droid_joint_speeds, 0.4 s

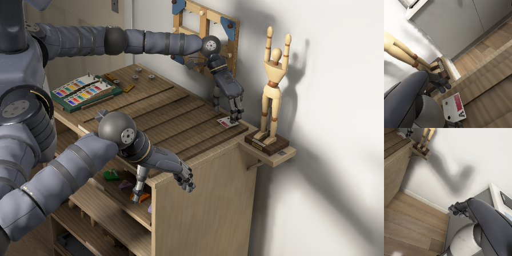R joints 108 108 -83 137 -83 74 -169, 341 -360 257, 0 0 -100, 94 34 0, 96, tips 15 -12 123, 21 106 124, 4 106 125, -13 107 122, -28 104 102. L joints 70 36 -68 51 101 -65 -57, 676 254 60, -1 0 -100, -47 88 0, 65, tips 15 -6 125, 24 -87 125, 6 -87 125, -10 -40 66, -22 -39 60. Torso joints 643. Base. Camera 126 -1453 1109, 21 82 -53, 97 -23 4

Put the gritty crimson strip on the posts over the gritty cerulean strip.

[0.00, 0.00, 0.00, 0.00, 0.00, 0.00, 0.00, 0.00, 0.000, 0.000, 0.000, 0.000, 0.000, 0.000, 0.000, 0.000, 0.000, 0.000, 0.000, 0.000, 0.000, 0.000, 0.000, -0.02, -0.05, 0.01, -0.08, 0.00, 0.02, -0.05, 0.33, 0.000, 0.000, 0.000, 0.000, 0.000, 0.000, 0.000, 0.000, 0.000, 0.000, 0.000, 0.000, 0.000, 0.000, 0.000, 0.000, 0.000, 0.000, 0.000]
